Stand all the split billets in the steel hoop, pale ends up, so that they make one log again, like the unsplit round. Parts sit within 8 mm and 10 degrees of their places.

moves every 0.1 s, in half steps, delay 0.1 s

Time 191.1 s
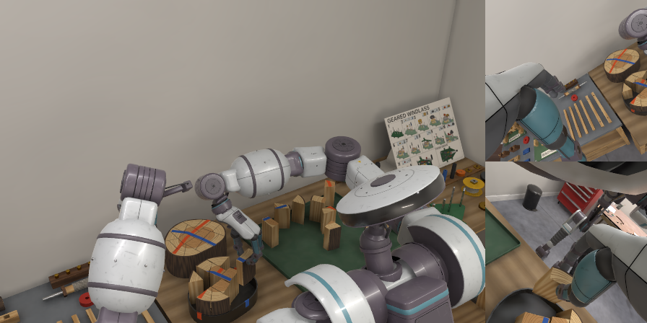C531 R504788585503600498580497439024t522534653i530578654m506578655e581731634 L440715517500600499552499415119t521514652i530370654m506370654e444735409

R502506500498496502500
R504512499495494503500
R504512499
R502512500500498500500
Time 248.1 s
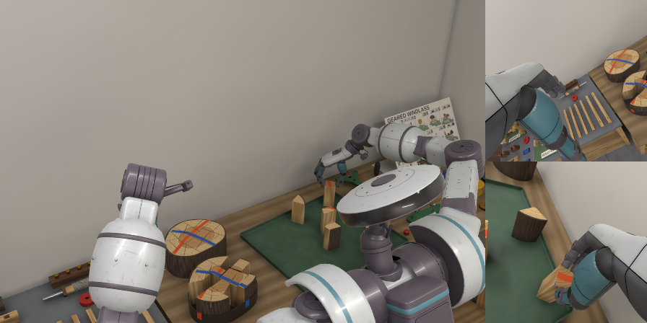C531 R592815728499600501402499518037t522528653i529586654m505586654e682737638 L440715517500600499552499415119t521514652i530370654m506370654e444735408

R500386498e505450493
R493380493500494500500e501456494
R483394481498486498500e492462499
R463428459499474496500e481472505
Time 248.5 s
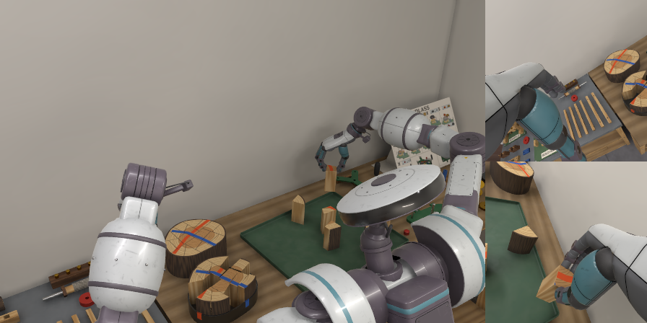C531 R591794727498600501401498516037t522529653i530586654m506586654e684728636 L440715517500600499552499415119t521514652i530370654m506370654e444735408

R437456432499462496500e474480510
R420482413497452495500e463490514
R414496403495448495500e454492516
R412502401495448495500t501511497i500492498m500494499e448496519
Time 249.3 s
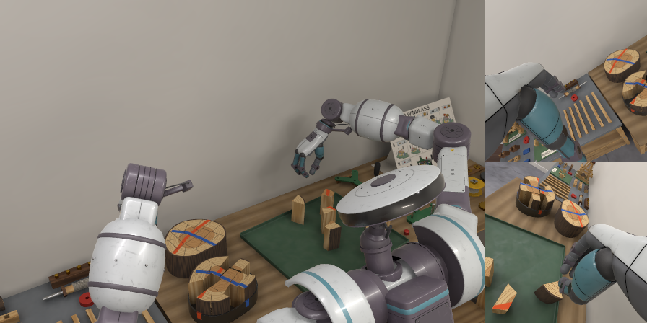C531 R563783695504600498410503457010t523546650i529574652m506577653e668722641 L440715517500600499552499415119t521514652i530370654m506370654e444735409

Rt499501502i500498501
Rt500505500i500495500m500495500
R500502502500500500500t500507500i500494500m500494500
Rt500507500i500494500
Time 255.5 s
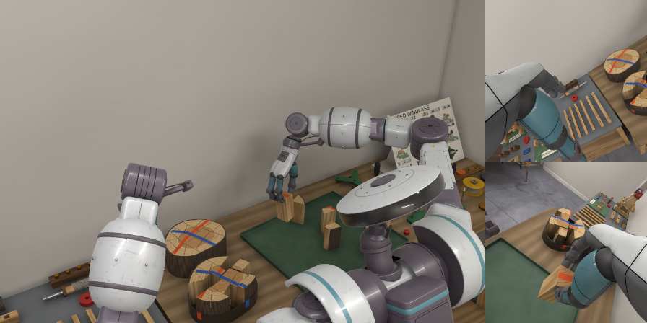C531 R537783658508600495434502425037t521529653i530587655m506587654e649720645 L440715517500600499552499415119t521514652i530370654m506370654e444735409

R409502407490442498500e365512502
R409500407490442500500e359512495
R409500407490442500500e358510485
R409502407490442500500e354516476
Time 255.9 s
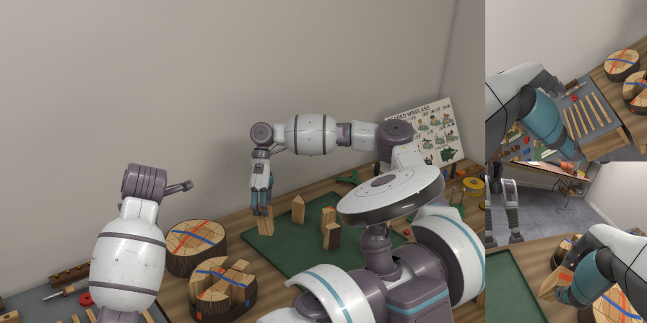C531 R518783639512599492471496404037t521529653i530587655m506587654e622722645 L440715517500600499552499415119t521514652i530370654m506370654e444735409

R409500407490442500500e352516465
R409502407490442500500e352522455
R411506407490442500500e351526445
R411510407488442500500t503518496e352524431
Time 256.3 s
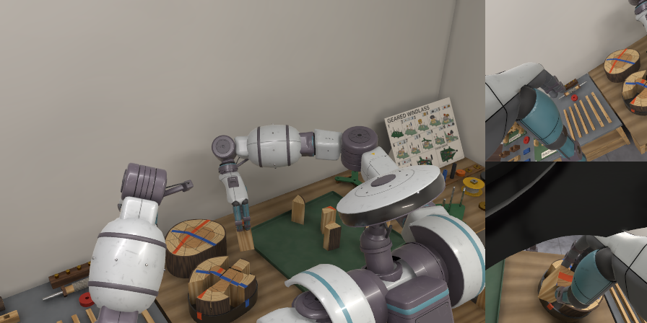C531 R499784619515598490513488401037t521529653i530587655m506587654e592726638 L440715517500600499552499415119t521514652i530370654m506370654e444735409

R411512409487444502500e358522420
R417512416489448502500e369528416
R429516422489452502500e382500410
R442516437492462501500e401458407
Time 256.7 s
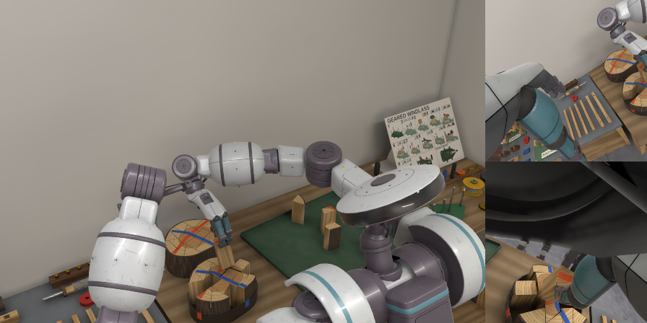C531 R481786600518598488551480416037t522529653i530587655m506587654e562732623 L440715517500600499552499415119t521514652i530370654m506370654e444735408

R455510455496472501500e422434411
R476504477498484502500e456452441
R493500493e485482479
Re502496500
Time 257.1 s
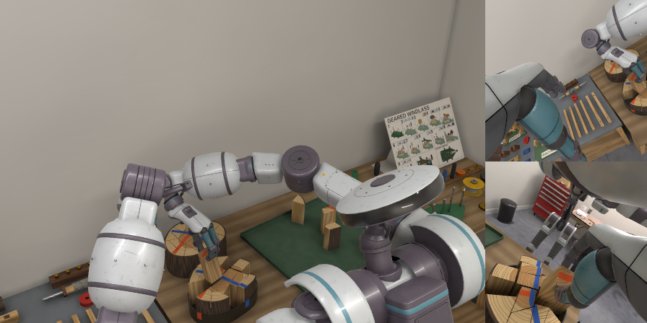C531 R472788590521597487568476430037t522529653i530587655m506587654e546723605 L440715516500600499552499415119t521514652i530370654m506370654e444735409

hold
hold
R500508502
R502516502500500502500e504518511
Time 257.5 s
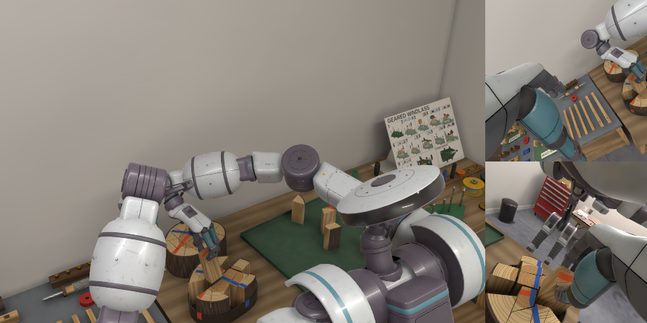C531 R472788591520597487568476430037t522529653i530587655m506587654e546723605 L441715517500600499552499415119t521514652i530370654m506370654e444736409

R502518502t501518496e506526513
R502512502e504524511
R500508500
R498502500
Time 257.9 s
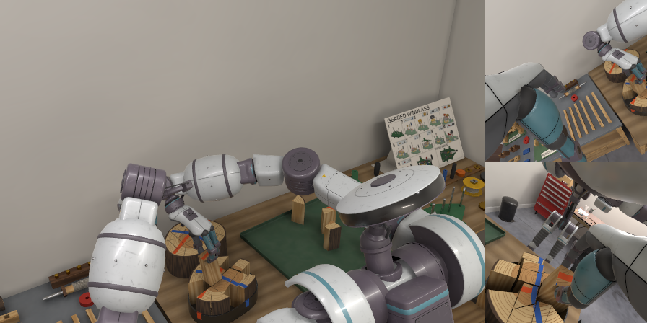C531 R472791591519597487568477430037t522529653i530587655m506587654e547727607 L440715517500600499552499415119t521514652i530370654m506370654e444735408

R493500503e488486486
R489500506e482482476
R489498506e483486479
R497500504502500502500
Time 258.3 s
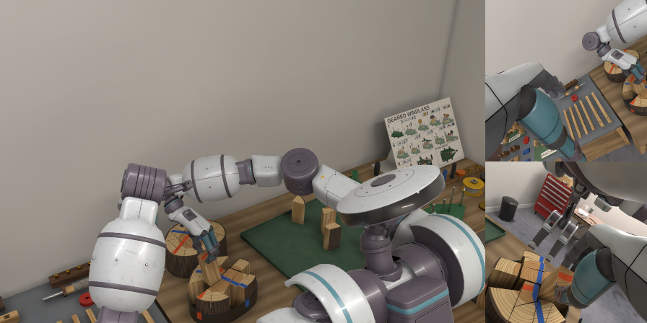C531 R471792592519597487568477430037t522529653i530587655m506587654e545725605 L440715517500600499552499415119t521514652i530370654m506370654e444735409

R507500495505500507500e521488520
R516498493510500514500e541484542
R520500491511500518500e548490551
R520500489511500518500e550496550
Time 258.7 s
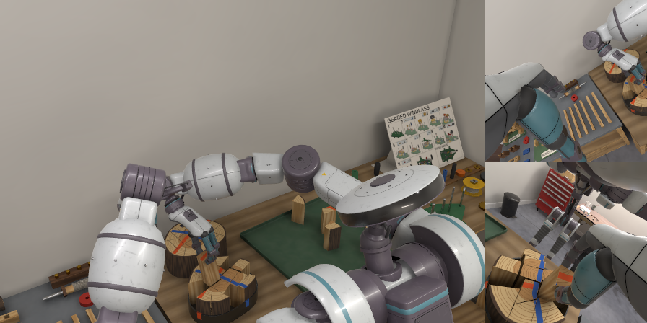C531 R471792591515598490569482430037t522529653i530586655m506587654e548723608 L440716517501600499552499415119t521514652i530370654m506370654e444735408

R518500489509500518500e547500545
R516500489509500516500e540502538
R511504494e528512525
R505504497501500504500e512518514
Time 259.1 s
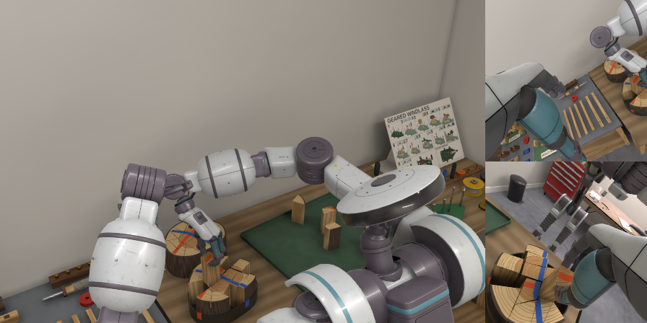C531 R475793589503600498571497429037t522529653i530586655m506587654e558723617 L440715517500600499552499415119t521514652i530370654m506370654e444735408

Re503516507
R500502500
hold
hold
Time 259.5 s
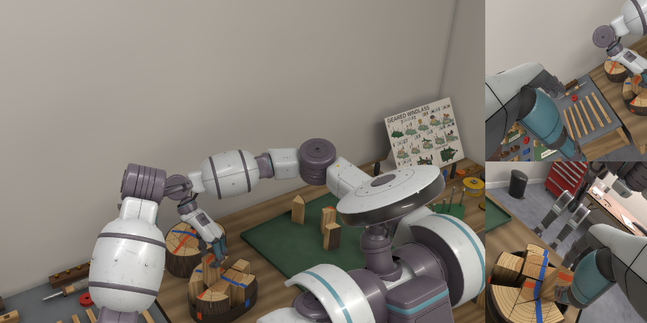C531 R475793589501600499571499429037t522529653i530586655m506587654e560725619 L440715517500600499552499415119t521514652i530370654m506370654e444735408

hold
Rt500518496
R500510500
R500526498498500500500e503542509
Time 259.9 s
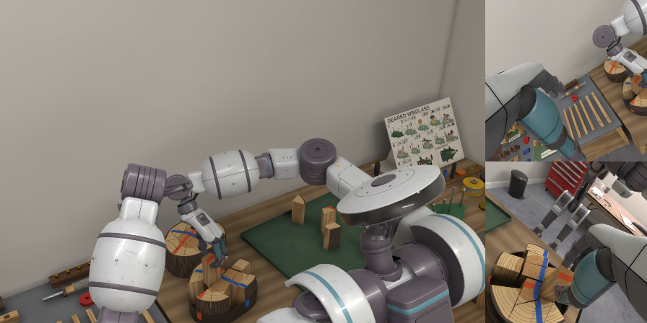C531 R475793589501600499571499429037t522529653i530586655m506587654e560725619 L440715517500600499552499415119t521514652i530370654m506370654e444735408

R500536498e504562511
R500538500498502500500e504566511
R500536500498500502500e503550507
R502546500500496500500
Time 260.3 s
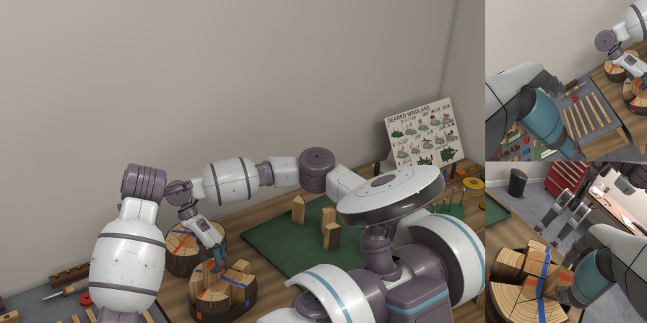C531 R475799589501600498570498429037t521529653i530586655m506587654e560735621 L440715517500600499552499415119t521514652i530370654m506370654e444735408

R502538500500494500500
R502530500500494500500
R502524500
R502522500
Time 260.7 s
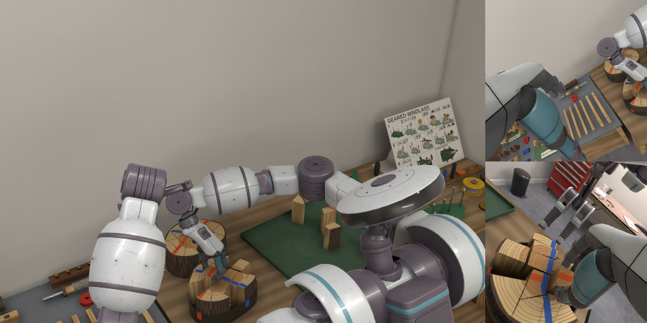C531 R476808589501600497573497431037t521529653i530586655m506587654e560742621 L440715517500600499552499415119t521514652i530370654m506370654e444735408

R502518500
R500510500
R500504500
R500502500
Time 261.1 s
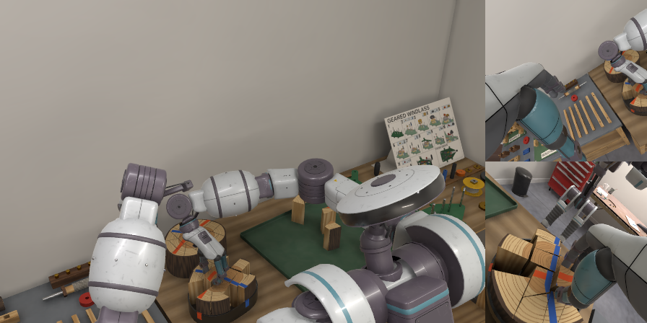C531 R476811589501600497573497432037t521529653i530586655m506587654e560744621 L440715517500600499552499415119t521514652i530370654m506370654e444735408

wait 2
Rt501509498i500494499m500497499
Rt499500500i500499500m500499500
Rt500499500i500501500m500501500
hold
Rt501500500i500501500m500502500
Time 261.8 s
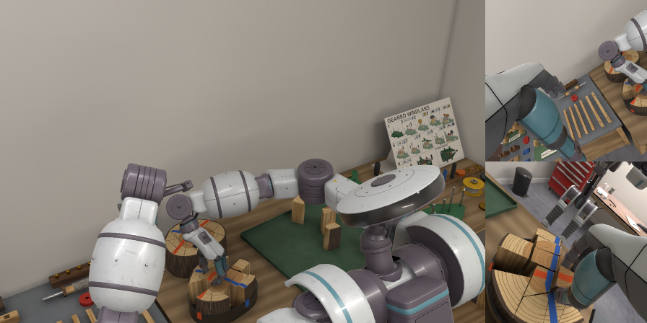C531 R476812589501600497573497432040t521527654i530587655m506588655e560744621 L440715517500600499552499415119t521514652i530370654m506370654e444735408

Ri500501500
Rt500497500i500503500m500503500
hold
hold
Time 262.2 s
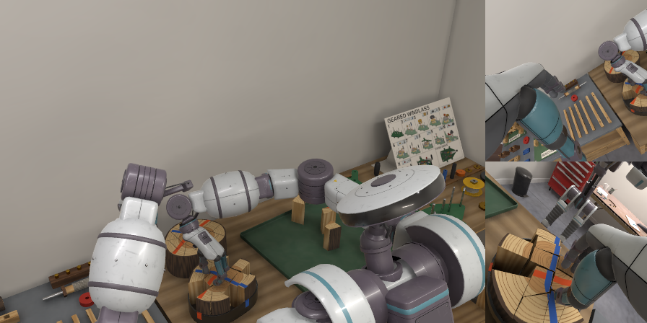C531 R476812589501600497573497432042t522527654i530589655m506590655e560744621 L440715517500600499552499415119t521514652i530370654m506370654e444735408

Rt500499500
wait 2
R502482500500504500500e507486505
R508452503500514500500e516468513
R532436514500526500500e552464538
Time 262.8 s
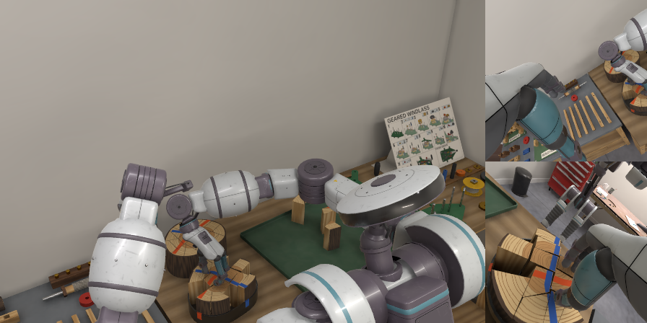C531 R476811589501600497572497431046t521524654i530591655m506591654e560744621 L440716517500600499552499415119t521514652i530370654m506370654e444735409

R572444531500540500500e600470567
R606468543500548500500e639484584
R621482552500552500500e660488581
R625498553498552500500e668498571
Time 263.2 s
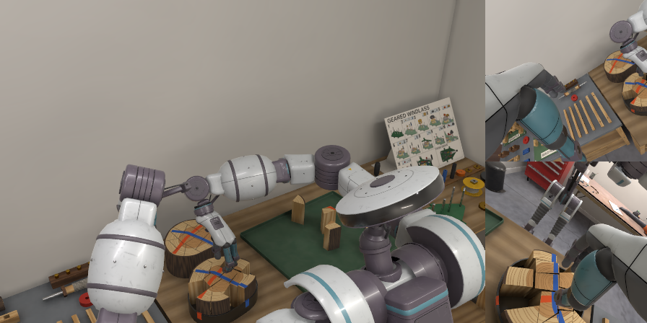C531 R488800594500600499553499415046t521524654i530591655m506591654e578737633 L440716517501600500552499415119t521514652i530370654m506370654e444735408

R623502552496552499500e673500557
R621502550496552497500e673500543
R623500548498552498500e674500529
R623500550498552500500e676500515
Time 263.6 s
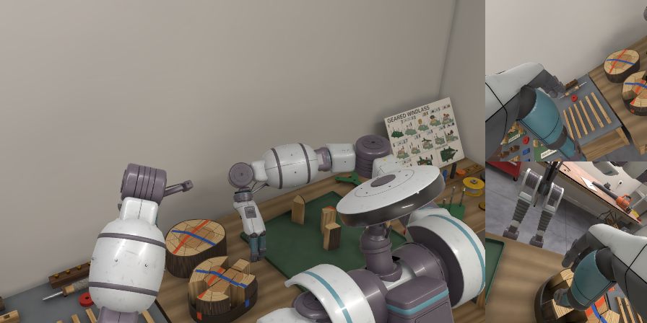C531 R510800603499600499522499403046t521524654i530591655m506591654e613736646 L440715517501600499552499415119t521514652i530370654m506370654e444736409

R623500550498552500500e679496501
R623500550498552500500e679498487
R621500550498550500500e675500474
R621500550498550500500e669500461
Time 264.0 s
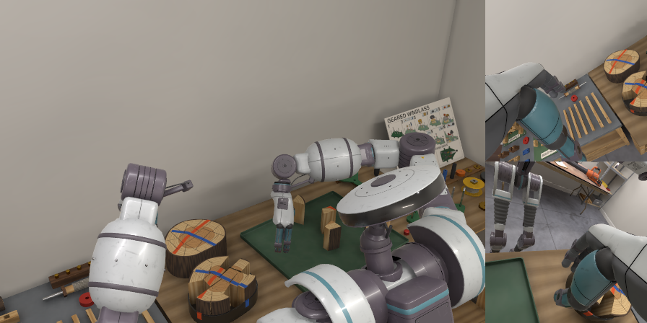C531 R539800615499600499480499402047t521524654i530591655m506591654e650735647 L440715517501600499552499415119t521514652i530370654m506370654e444735408

R619500550500550498500e665506450
R619500550500550498500e659508439
R621502550498550500500e653514428
R621500550500552500500e643512418
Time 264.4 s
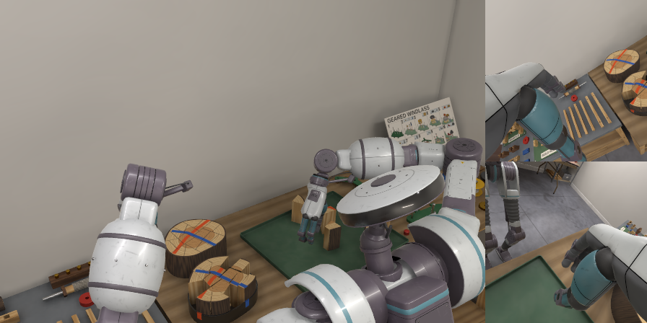C531 R564800625499600499446498416047t521524654i530591655m506591654e685736637 L440716517501600499552499415119t521514652i530370654m506370654e444735408

R621502550500552500500e636514408
R619502550500550500500
R619506548498550500500
R614506547500548500500
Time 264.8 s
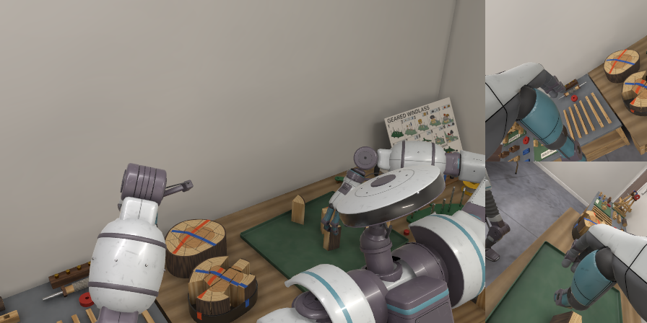C531 R589800636498600499419497441047t521524654i530591655m506591654e714739618 L440715517501600499552499415119t521514652i530370654m506370654e444735409

R604508545500544498500
R589510538500538498500
R570508531500530500500
R545506520500520500500
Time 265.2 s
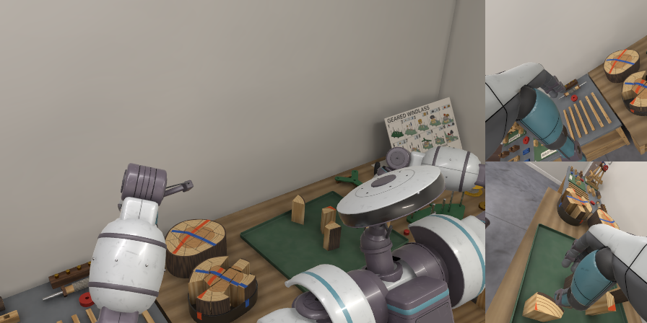C531 R611802645497600499405497470047t521524654i530591655m506591654e731744599 L441715517500600499552499415119t521514652i530370654m506370654e444735409

R521502510
hold
hold
hold
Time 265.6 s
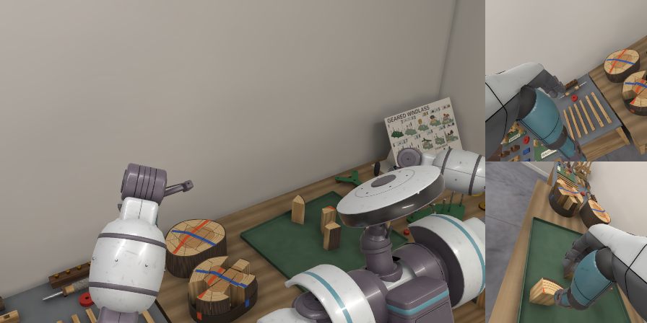C531 R618802648497600499402497479047t521524654i530591655m506591654e735745594 L440715517500600499552499415119t521514652i530370654m506370654e444735409

hold
R502522498t500501500
R502544498
R502558500
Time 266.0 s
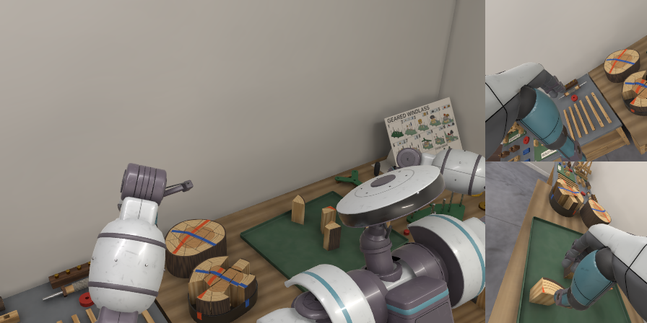C531 R618804648497600500402497478046t521524654i530591655m506591654e735745594 L440715517500600499552499415119t521514652i530370654m506370654e444735409

R502554502
R502546500
R500534498
R500518498
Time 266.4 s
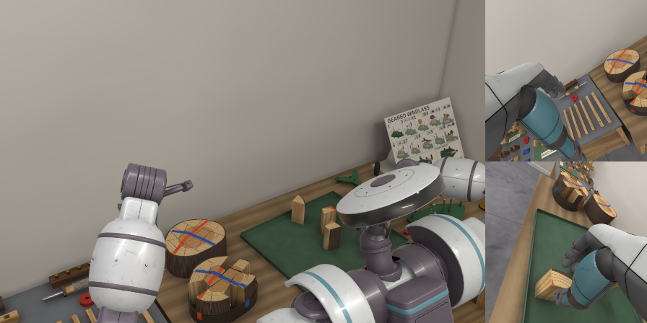C531 R618815648497600499402497479046t522525654i530591655m506591654e735745595 L440715517500600499552499415119t521514652i530370654m506370654e444735409

R500506500
hold
hold
Rt500504500i500496500m500496500
Rt500506500i500495500m500495500
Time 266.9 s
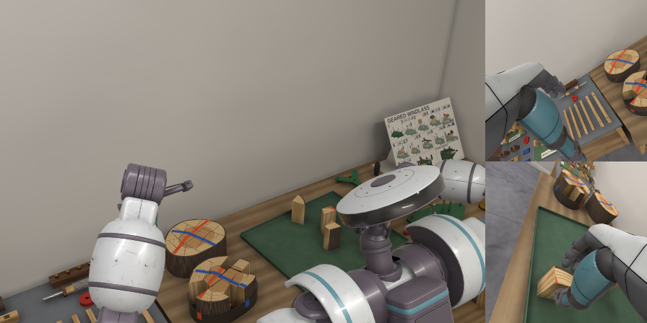C531 R618817648497600500402497478046t522525654i530591655m506591654e735745595 L440715517500600499552499415119t521514652i530370654m506370654e444735409

Ri500495500m500495500
Rt500505500i500495500m500495500
Rt500505500i500495500m500495500
Rt500505500i500495500m500495500
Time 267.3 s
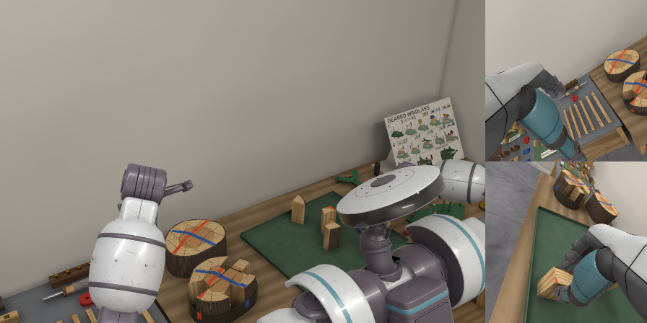C531 R618817648497600500402497478033t522532654i530584655m506585655e735745595 L440715517500600499552499415119t521514652i530370654m506370654e444735409

Rt499500500i500494500m500495500
Rt500503499i500497499m500499499
Rt501511497i500494498m500498499
Rt502519495i500492497m500497498
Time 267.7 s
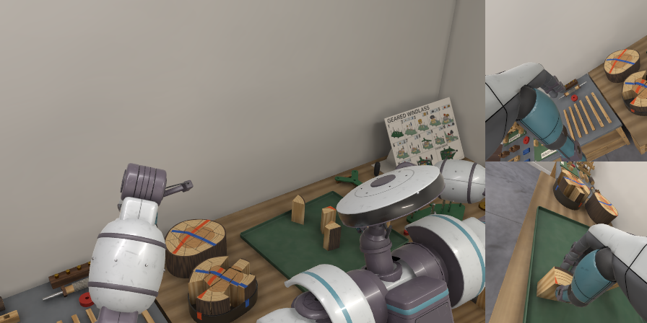C531 R618817648497600500402497478029t521532654i530581655m506582654e735745595 L440715517500600499552499415119t521514652i530370654m506370654e444735409

R500482500t502519495i499490497m500495498
R500450500t501518495i499488497
R500414500
R500386500500500498500
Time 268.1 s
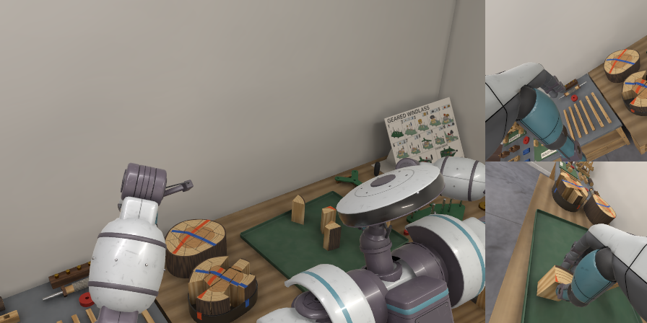C531 R618811648497600500402497478027t522535653i530582655m505582654e735745594 L440715517500600499552499415119t521514652i530370654m506370654e444735409

R487380494
R463390481500498500500
R431420467
R403460454502496500500e459484558
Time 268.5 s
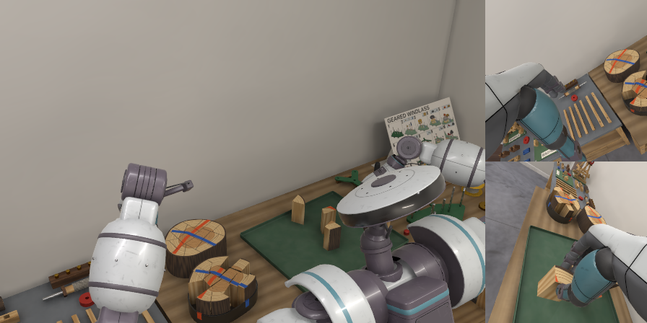C531 R613787645497600500403497478027t522535653i530582655m505582654e734743595 L441715517500600499552499415119t521514652i530370654m506370654e444735409

R386488447502496500500e448478566 Le505494495
R382498444502496500500e441474571 Le500502500
R382502442502496502500e432474573
R382502442502496502500e422474573
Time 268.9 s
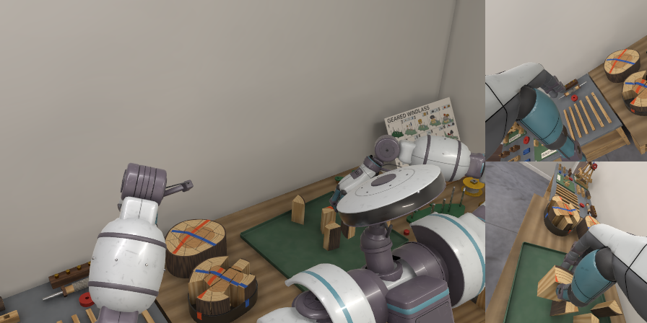C531 R590784634498600501403499475027t522535653i530582655m505582654e724739609 L440716517500600499552499415119t521514652i530370654m506370654e444735408

R380500442502496502500e413470576
R380500442502496502500
R380502442502496502500
R380500444504496503500e392474568
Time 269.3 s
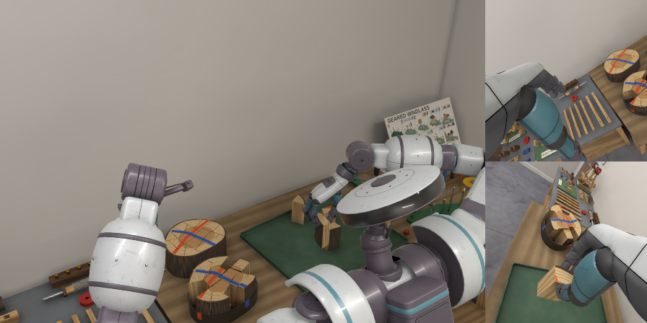C531 R565784622498600503404499473027t522535653i530582655m505582654e706733624 L440715517500600499552499415119t521514652i530370654m506370654e443736409

R380502444503494505500e381470562
R382500442e377466553
R382502442502496502500e372468548
R380498444502496502500e364470543
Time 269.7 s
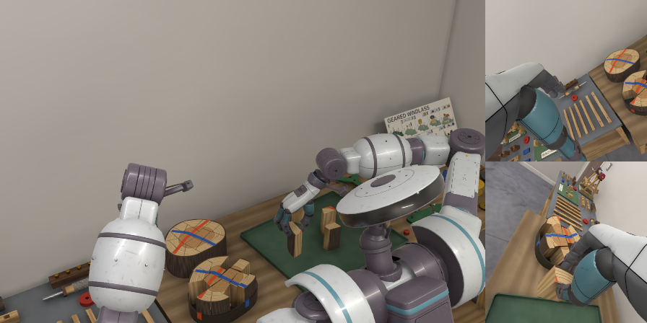C531 R541784611497600504405498470027t522535653i530582655m505582654e681727638 L440715517500600499552499415119t521514652i530370654m506370654e443736409

R380502444502496502500e360478534 Le500502498
R380502444502496502500e358478523
R380498444504496503500e361478516
R382502442504496503500e360486508
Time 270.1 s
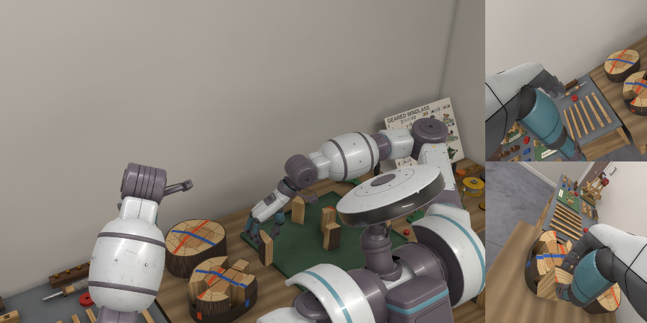C531 R516784599497600505406499467027t522535653i530582655m505582654e652721645 L440715517500600499552499415119t521514652i530370654m506370654e443735409

R380504444504496503500e362488500
R378502444501496504500e362488490
R380508444502496502500e363492482
R382510444504496503500e368500476
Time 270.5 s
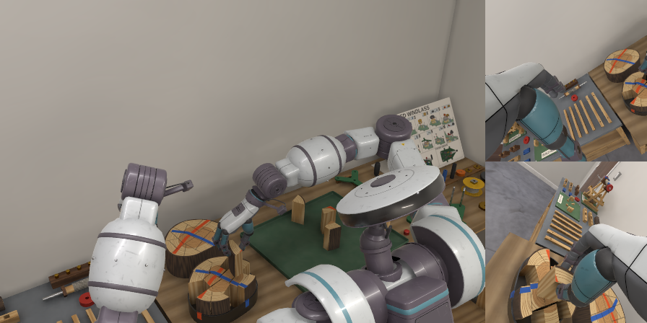C531 R491785587496600507407499464027t522535653i530582655m505582654e622717644 L440715517500600499552499415119t521514652i530370654m506370654e443736409

R386512447504496503500e375506472
R395516451502496502500e386508467
R410514460e408506469
R428510469501498504500t500516496e428508473
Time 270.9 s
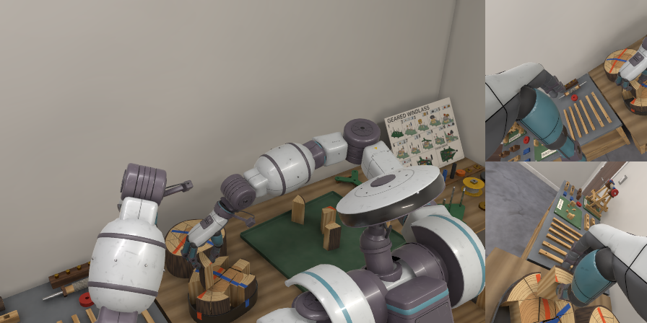C531 R471787577496600508408500462027t522535653i530582655m505582654e596718638 L440716517500600499552499415119t521514652i530370654m506370654e443736409

R454510482e453508481
R479502494502498502500e483502493
R496502501
hold
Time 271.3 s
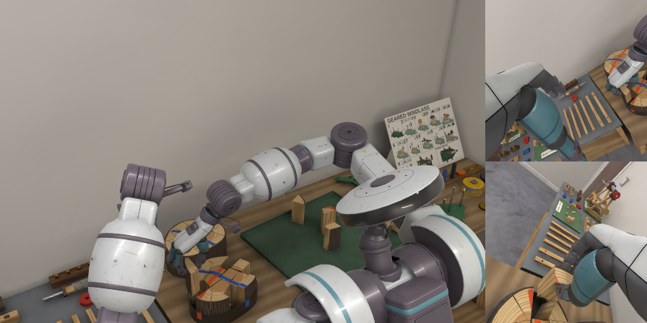C531 R460789573496600509408499460027t521535653i530582655m505582654e585719634 L440715517500600499552499415119t521514652i530370654m506370654e443736409

hold
hold
hold
R498500500
